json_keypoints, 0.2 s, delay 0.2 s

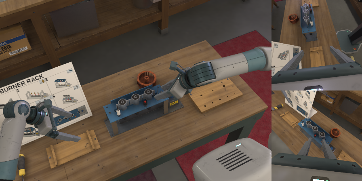R 586 -96 256, 51 35 -79, 57 -82 1, 47. L 633 297 196, 0 -56 -83, -100 0 0, 120. Base. Camera -32 235 1162, 58 -21 -78, -41 -91 -6
{"right": {"points": [524.8, -137.3, 350.9, 566.4, -68.4, 255.8, 604.6, -123.2, 256.4]}, "left": {"points": [632.9, 364.3, 295.7, 562.8, 297.0, 196.6, 702.5, 297.0, 196.1]}, "base": [0.0, 0.0, 0.000]}

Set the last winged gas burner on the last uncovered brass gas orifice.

{"right": {"points": [508.9, -131.9, 351.7, 556.8, -66.1, 257.5, 590.2, -123.9, 257.6]}, "left": {"points": [633.0, 364.2, 295.9, 562.8, 296.9, 196.7, 702.5, 296.9, 196.3]}, "base": [0.1, 0.0, 0.000]}
